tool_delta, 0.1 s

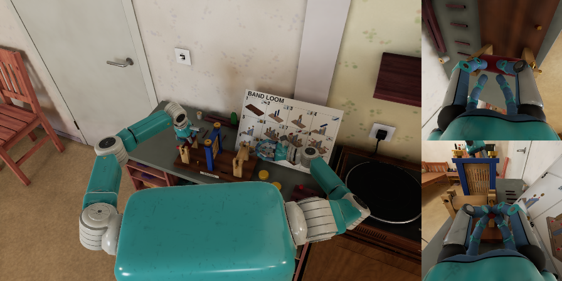R 125 1006 907, -93 6 36, 30 70 64, 8, tips 0 -9 121, 10 0 121, 0 12 122, -12 0 122. L -178 992 983, 11 95 30, 41 23 -88, 27, tips 0 20 123, 20 0 123, 0 -20 123, -20 0 123. Base. Camera 1125, -6 72 69, 100 8 0

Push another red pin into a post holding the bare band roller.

R500500519500500500492t499530474i463501463m499458450r542501452 L497504516499500500501t500501500i500500500m500499500r501500501 B500500500
